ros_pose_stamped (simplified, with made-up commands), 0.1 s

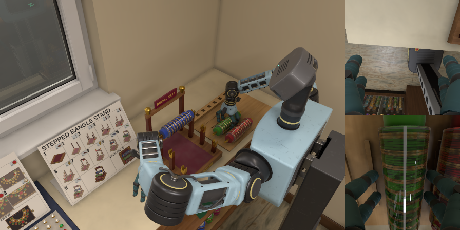R 436 -368 44, 0 0 -100, -100 7 0, 68, tips 19 -42 131, 19 42 131, -19 42 131, -19 -42 131. L 368 300 256, 0 0 -100, 0 -100 0, 112, tips 19 66 131, 19 -66 131, -19 -66 131, -19 66 131. Base. Camera -110 755 1174, 48 -57 -66, -77 -64 0
right_pose: {position: {x: 0.4361, y: -0.3679, z: 0.0439}, orientation: {x: 0.683, y: -0.730, z: 0.000, w: 0.003}}
right_gripper: {position: 0.0676}
right_thumb: {thumb_x: 0.0189, thumb_y: -0.0421, thumb_z: 0.1314}
right_index: {index_x: 0.0186, index_y: 0.0417, index_z: 0.1311}
right_middle: {middle_x: -0.0186, middle_y: 0.0416, middle_z: 0.1311}
right_ring: {ring_x: -0.0186, ring_y: -0.0420, ring_z: 0.1308}
left_pose: {position: {x: 0.3676, y: 0.2995, z: 0.2559}, orientation: {x: 1.000, y: 0.000, z: -0.001, w: 0.001}}
left_gripper: {position: 0.1117}
left_thumb: {thumb_x: 0.0186, thumb_y: 0.0661, thumb_z: 0.1310}
left_index: {index_x: 0.0186, index_y: -0.0662, index_z: 0.1310}
left_middle: {middle_x: -0.0186, middle_y: -0.0662, middle_z: 0.1310}
left_ring: {ring_x: -0.0186, ring_y: 0.0662, ring_z: 0.1310}
base: {forward: 0.0000, left: 0.0000, turn_left: 0.000}

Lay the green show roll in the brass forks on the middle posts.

right_pose: {position: {x: 0.4358, y: -0.3680, z: 0.0438}, orientation: {x: 0.683, y: -0.731, z: 0.000, w: 0.003}}
right_gripper: {position: 0.0504}
right_thumb: {thumb_x: 0.0189, thumb_y: -0.0358, thumb_z: 0.1314}
right_index: {index_x: 0.0186, index_y: 0.0349, index_z: 0.1311}
right_middle: {middle_x: -0.0186, middle_y: 0.0348, middle_z: 0.1311}
right_ring: {ring_x: -0.0186, ring_y: -0.0352, ring_z: 0.1308}
left_pose: {position: {x: 0.3679, y: 0.2995, z: 0.2559}, orientation: {x: 1.000, y: 0.000, z: -0.001, w: 0.001}}
